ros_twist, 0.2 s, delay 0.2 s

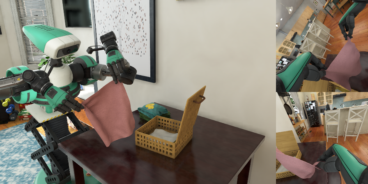R 538 -157 1019, 24 65 -72, 95 -31 3, 0, tips 16 40 125, 24 51 126, 6 46 125, -11 43 56, -22 42 51. L 577 29 1099, 31 9 -95, -68 72 -15, 0, tips 14 -39 125, 24 -49 125, 4 -48 125, -10 -43 56, -22 -42 51. Camera 1264 -603 1352, -63 71 -32, 75 66 -3

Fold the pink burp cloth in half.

right_twist: {linear: {x: -0.017, y: 0.025, z: -0.065}, angular: {x: 0.22, y: -0.02, z: 0.23}}
right_gripper: {position: 0.001}
right_thumb: {thumb_x: 0.000, thumb_y: 0.000, thumb_z: 0.000}
right_index: {index_x: 0.000, index_y: 0.000, index_z: 0.000}
right_middle: {middle_x: 0.000, middle_y: 0.000, middle_z: 0.000}
right_ring: {ring_x: 0.000, ring_y: 0.000, ring_z: 0.000}
right_little: {little_x: 0.000, little_y: 0.000, little_z: 0.000}
left_twist: {linear: {x: 0.000, y: -0.030, z: 0.014}, angular: {x: 0.20, y: -0.30, z: -0.38}}
left_gripper: {position: 0.000}
left_thumb: {thumb_x: 0.000, thumb_y: 0.000, thumb_z: 0.000}
left_index: {index_x: 0.000, index_y: 0.000, index_z: 0.000}
left_middle: {middle_x: 0.000, middle_y: 0.000, middle_z: 0.000}
left_ring: {ring_x: 0.000, ring_y: 0.000, ring_z: 0.000}
left_little: {little_x: 0.000, little_y: 0.000, little_z: 0.000}
